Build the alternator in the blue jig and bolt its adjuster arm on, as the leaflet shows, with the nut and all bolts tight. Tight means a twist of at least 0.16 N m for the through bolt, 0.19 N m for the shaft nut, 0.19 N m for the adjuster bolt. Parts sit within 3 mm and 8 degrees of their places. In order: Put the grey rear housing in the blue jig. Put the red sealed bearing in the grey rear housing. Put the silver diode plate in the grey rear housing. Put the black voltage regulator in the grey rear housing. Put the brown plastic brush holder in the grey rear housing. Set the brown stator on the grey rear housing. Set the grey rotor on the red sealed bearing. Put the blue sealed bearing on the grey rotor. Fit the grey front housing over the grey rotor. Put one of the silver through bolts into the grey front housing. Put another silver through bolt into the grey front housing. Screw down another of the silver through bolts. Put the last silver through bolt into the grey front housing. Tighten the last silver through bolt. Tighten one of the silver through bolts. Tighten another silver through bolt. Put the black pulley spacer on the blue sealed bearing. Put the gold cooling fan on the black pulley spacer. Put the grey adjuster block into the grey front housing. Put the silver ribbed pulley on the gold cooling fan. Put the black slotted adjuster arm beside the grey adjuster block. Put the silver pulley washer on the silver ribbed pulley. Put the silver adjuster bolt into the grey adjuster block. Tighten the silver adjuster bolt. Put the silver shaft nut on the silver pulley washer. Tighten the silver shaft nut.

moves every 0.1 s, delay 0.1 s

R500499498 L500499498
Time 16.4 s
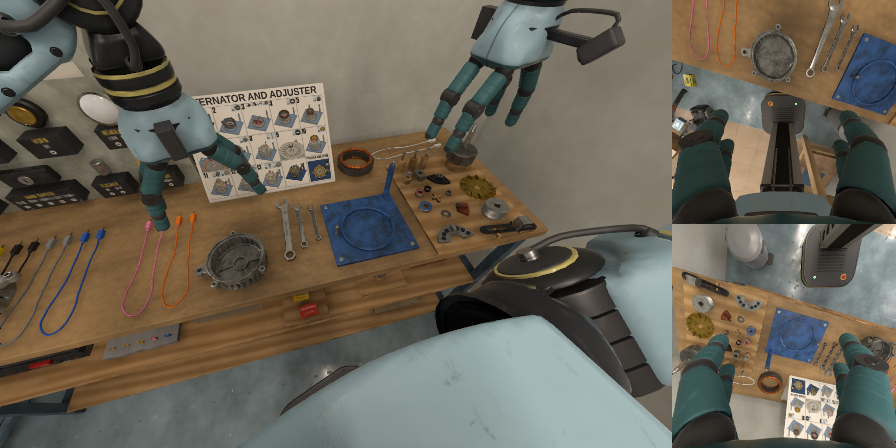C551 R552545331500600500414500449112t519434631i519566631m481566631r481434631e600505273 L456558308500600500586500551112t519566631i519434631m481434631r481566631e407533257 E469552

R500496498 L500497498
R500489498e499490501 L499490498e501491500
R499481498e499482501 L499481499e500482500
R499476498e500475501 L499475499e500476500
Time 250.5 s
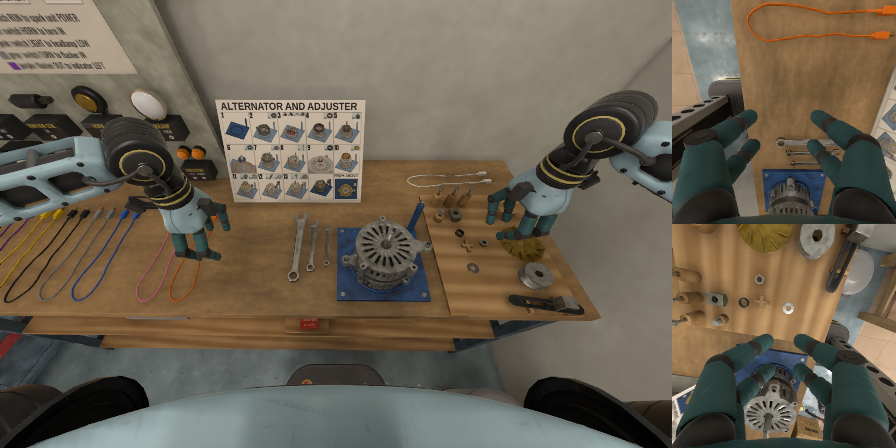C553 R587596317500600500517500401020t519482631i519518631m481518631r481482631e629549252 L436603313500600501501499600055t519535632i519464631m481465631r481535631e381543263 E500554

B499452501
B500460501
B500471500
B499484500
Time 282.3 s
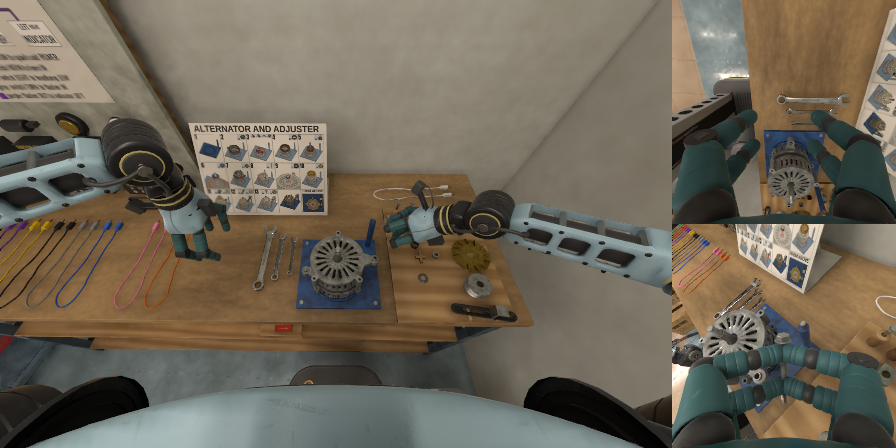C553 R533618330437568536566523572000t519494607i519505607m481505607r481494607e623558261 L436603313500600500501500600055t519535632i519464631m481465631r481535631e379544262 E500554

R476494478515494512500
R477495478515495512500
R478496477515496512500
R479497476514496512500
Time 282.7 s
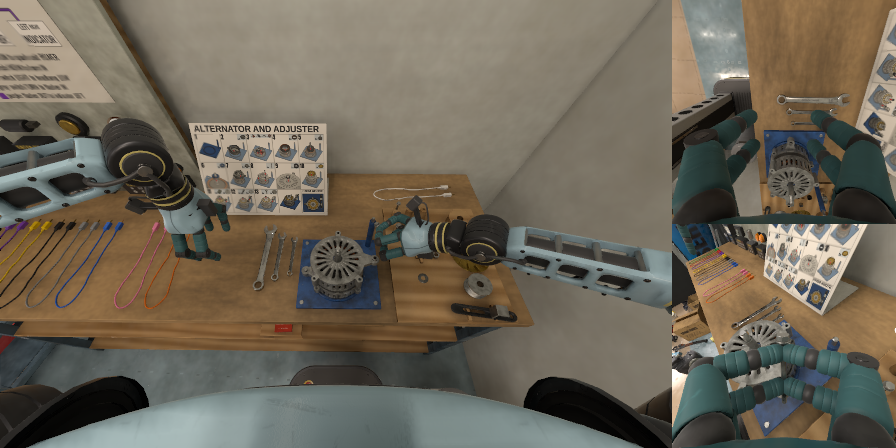C553 R523615323425551542557517581000t519494607i519505607m481505607r481494607e624562257 L436603313500600501501499600055t519535632i519464631m481465631r481535631e379544262 E500554

R480498476514497512500
R482499477514498512500
R486500478515500512500
R490502479515501512500
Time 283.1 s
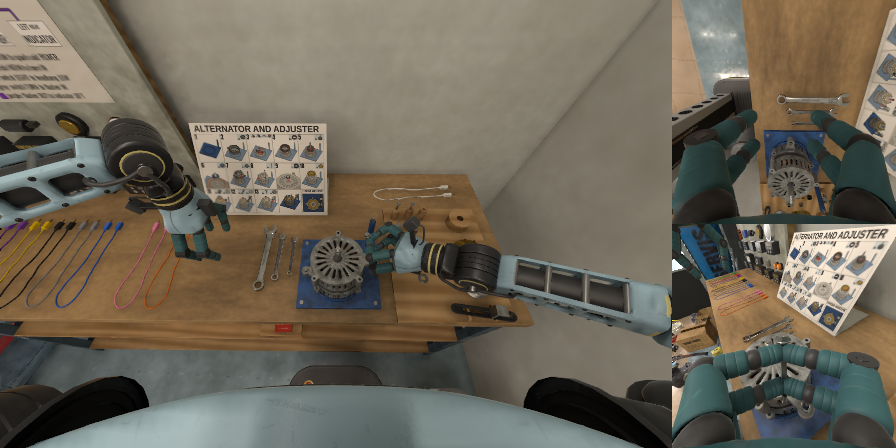C553 R517614316418536545552512585000t519494607i519505607m481505607r481494607e623570252 L436603313500600500501500600055t519535632i519464631m481465631r481535631e379544262 E500554

R493503480514503511500
R495503482514504511500
R497503484513505510500e486530462
R499503486511506508500e488522469
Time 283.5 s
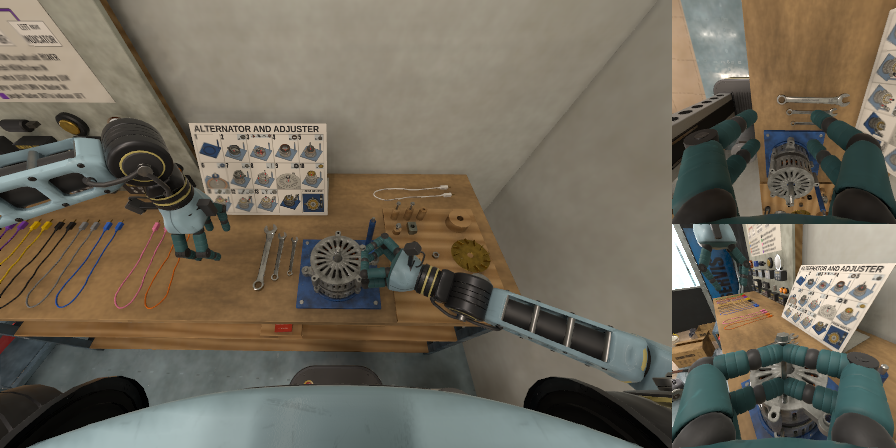C553 R514614310416517551552505585000t519494607i519505607m481505607r481495607e620583239 L436603313500600501501499600055t519535632i519464631m481465631r481535631e379544263 E500554

R500502489508505506500
R501502493505504504500
R500502496503502503500
R500503497
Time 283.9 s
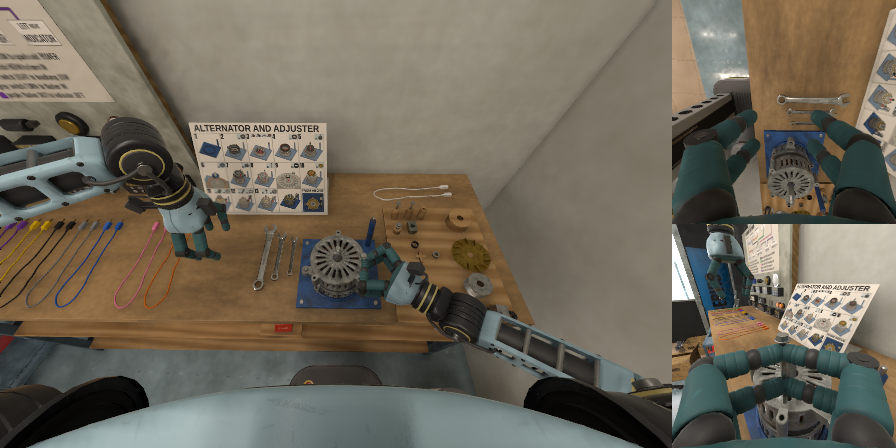C553 R513614307418505556557500582000t519494607i519505607m481505607r481494607e617588231 L436603313500600501501499600055t519535632i519464631m481465631r481535631e379544263 E500554

R500505498
R500507498e500500505
R500509499e500500506
R500509499e500500507
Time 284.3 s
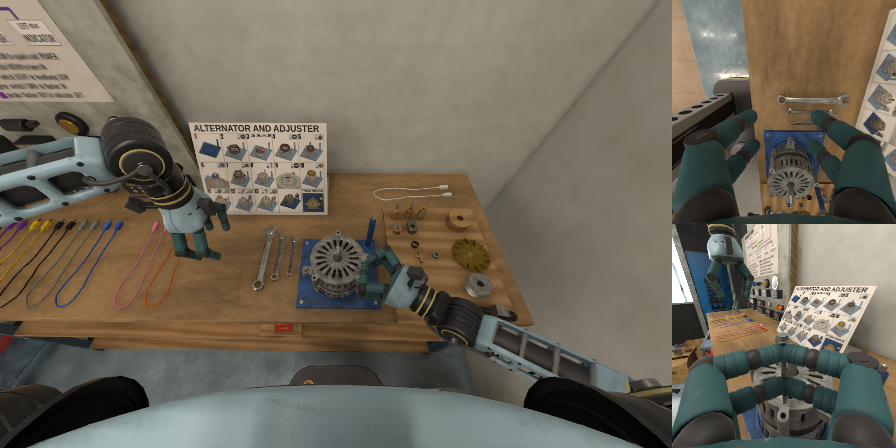C553 R513616306418503557557500582000t519494607i519505607m481506607r481494607e616589231 L436603313500600501501499600055t519535632i519464631m481465631r481535631e379544263 E500554

R500507499e500500506
R500505499e501499505
R501503499
hold
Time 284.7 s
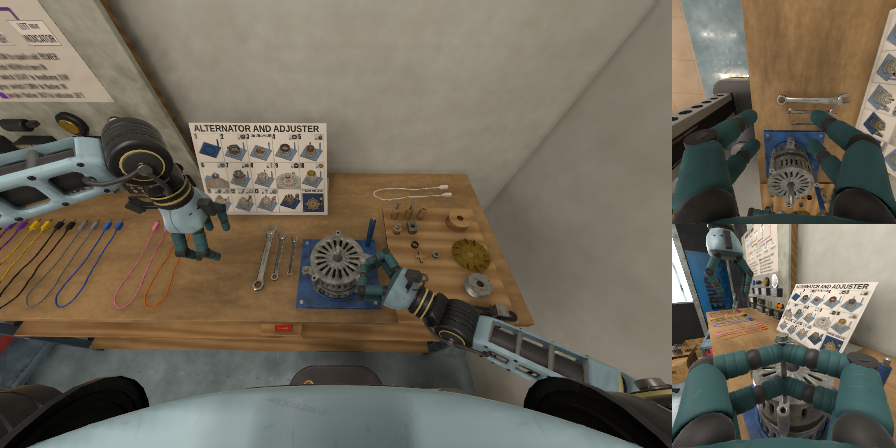C553 R513619306418503557557500582000t519494607i519505607m481506607r481494607e616589232 L436603313500600501501499600055t519535632i519464631m481465631r481535631e379544263 E500554

hold
hold
R500500499
R500502499
R499504499500500501500e500501505
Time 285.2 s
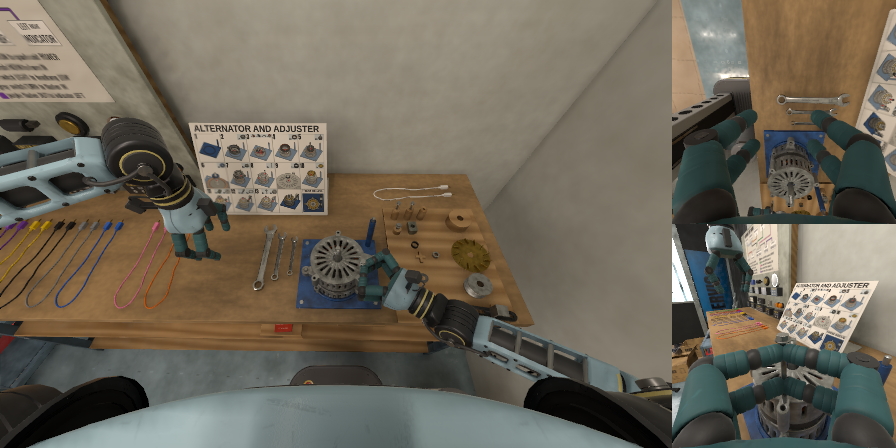C553 R513619306418503557557500582000t519494607i519505607m481506607r481494607e616589233 L436603313500600501501499600055t519535632i519464631m481465631r481535631e379544263 E500554

R499505499e500501507
R499506498500500501500
R500504499501500501500
R500502498
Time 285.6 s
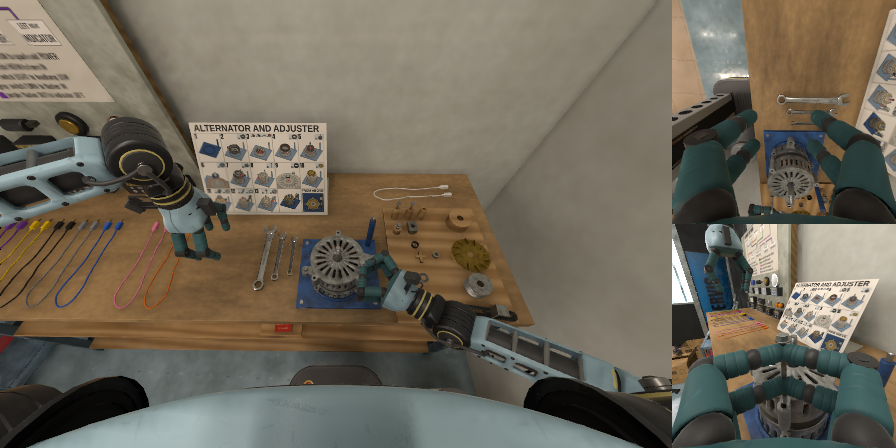C553 R513621306418502557557501582000t519494607i519505607m481506607r481494607e616589234 L436603313500600501501499600055t519535632i519464631m481465631r481535631e379544263 E500554

hold
hold
R500500499
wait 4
R501500499
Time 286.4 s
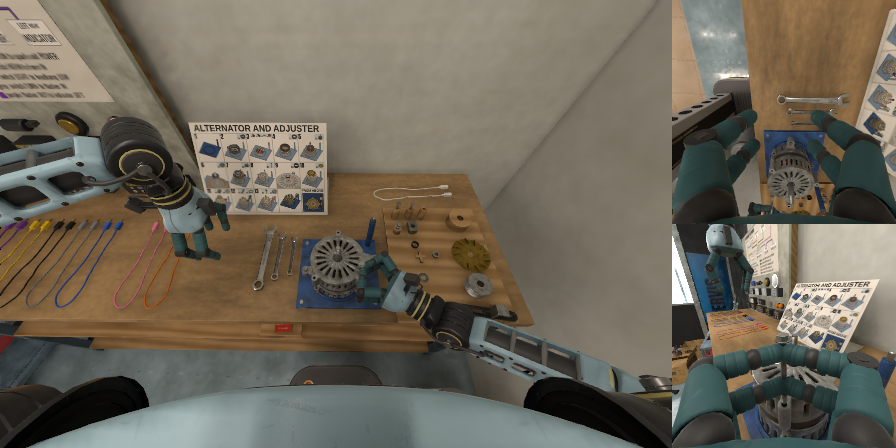C553 R513621306418501557557500582000t519494607i519505607m481506607r481494607e616590235 L436603313500600501501499600055t519535632i519464631m481465631r481535631e379544263 E500554

R501502499
R500503499
R500503499
R500503499
hold
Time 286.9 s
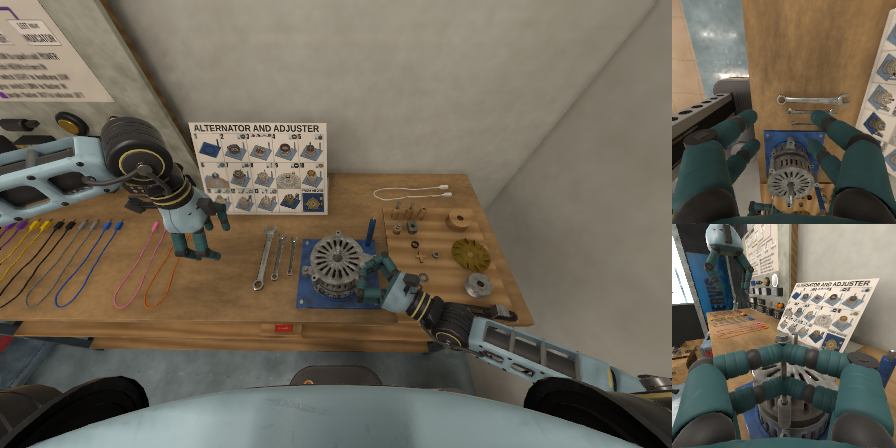C553 R513622306418501557557500582000t519494607i519505607m481506607r481494607e616590235 L436603313500600501501499600055t519535632i519464631m481465631r481535631e379544263 E500554

R500502499
R500504499
R500505499
R501507499
